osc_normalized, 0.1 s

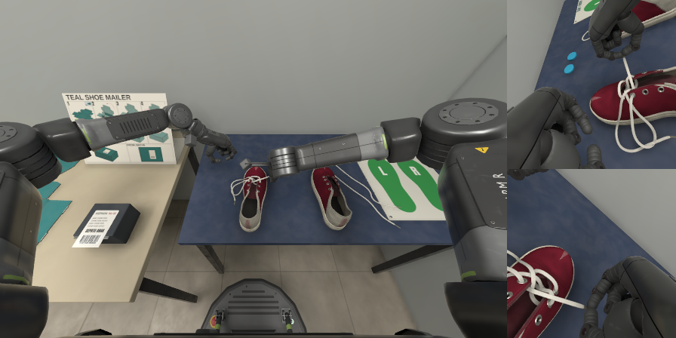R 497 -70 96, 0 -3 -100, 100 -1 0, 0, tips 18 39 107, 19 52 109, 6 44 68, -10 42 60, -22 40 55. L 536 112 142, -10 -3 -99, -39 92 1, 5, tips 18 -32 107, 18 -62 108, 6 -43 74, -10 -40 66, -22 -39 59. Base. Head 0 46. Camera 100 1 601, 65 0 -76, 0 -100 0

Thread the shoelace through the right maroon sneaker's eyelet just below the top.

[0.000, 0.000, 0.000, 0.000, 0.000, 0.000, 1.00, 0.000, 0.000, 0.000, 0.000, 0.000, 0.000, 0.000, 0.000, 0.000, 0.000, 0.000, 0.000, 0.000, 0.000, 0.000, -0.004, -0.014, -0.092, -0.003, 0.017, -0.099, 0.90, 0.000, 0.000, 0.000, 0.000, 0.000, 0.000, 0.000, 0.000, 0.000, 0.000, 0.000, 0.000, 0.000, 0.000, 0.000, 0.000, 0.000, 0.000, 0.000, 0.000]
